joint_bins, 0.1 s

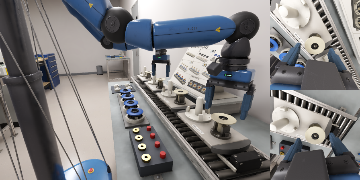R joints 23 41 52 0 -93 -54, 616 -444 126, 0 0 -100, 51 -86 0, 84. L joints -14 33 66 0 -98 60, 612 80 126, 0 0 -100, 72 -70 0, 84. Torso joints 845. Base. Camera 282 -776 322, 17 93 -31, 98 -19 -3

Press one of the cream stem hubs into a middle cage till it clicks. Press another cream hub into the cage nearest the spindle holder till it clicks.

128 128 125 128 131 128 227 128 128 125 128 131 128 227 128 128 128 128
